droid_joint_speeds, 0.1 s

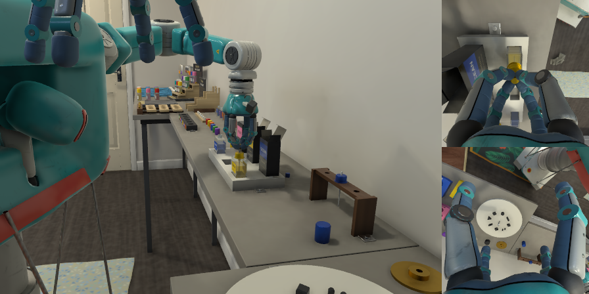R joints 104 56 -55 121 123 -102 5, 294 -140 324, 0 0 -100, 0 100 0, 126, tips 0 -73 123, 72 0 123, 0 72 123, -72 0 123. L joints 44 96 -47 122 -85 80 -75, 344 425 108, -1 0 -100, -40 -91 1, 6, tips 0 10 122, 11 0 122, 0 -10 122, -9 0 123. Torso joints 469. Base. Camera 424 -423 321, -14 96 -25, 99 15 1

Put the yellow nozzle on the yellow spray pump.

[0.00, 0.00, 0.00, 0.00, 0.00, 0.00, 0.00, 0.00, 0.000, 0.000, 0.000, 0.000, 0.000, 0.000, 0.000, 0.000, 0.000, 0.000, 0.000, 0.000, 0.00, 0.00, 0.00, 0.00, 0.00, 0.00, 0.00, 1.00, 0.000, 0.000, 0.000, 0.000, 0.000, 0.000, 0.000, 0.010, -0.010, 0.010, 0.000, -0.020, 0.000, 0.000, 0.000, 0.00]
